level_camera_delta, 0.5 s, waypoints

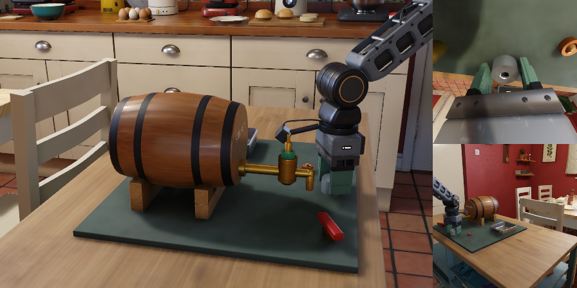R 218 405 854, 0 100 0, -12 0 99, 53. Camera 438, 0 36 93, 100 1 0

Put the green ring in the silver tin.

R499458499500502504492
